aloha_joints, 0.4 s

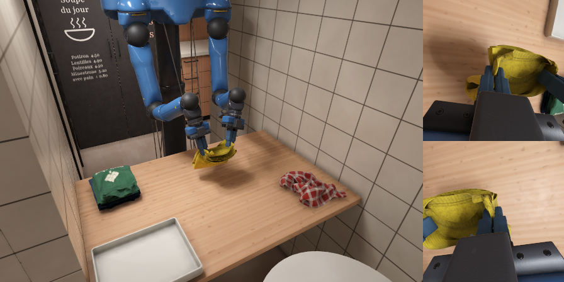R joints -13 10 113 1 -100 14, 540 -104 197, 37 10 -92, 2 -99 -10, 7. L joints -16 11 110 14 -93 21, 541 26 197, 36 -35 -86, -6 -93 36, 7. Torso joints 747. Base. Camera 1389 -536 829, -75 41 -52, 48 88 1
[-0.284, 0.186, 1.913, 0.241, -1.620, 0.359, 0.07, -0.229, 0.181, 1.967, 0.018, -1.754, 0.237, 0.08, 0.747, 0.000, 0.000, 0.000]

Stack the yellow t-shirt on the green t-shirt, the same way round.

[-0.393, 0.123, 2.138, 0.210, -1.683, 0.482, 0.05, -0.215, 0.103, 2.237, -0.054, -1.901, 0.187, 0.00, 0.747, 0.000, 0.000, 0.000]
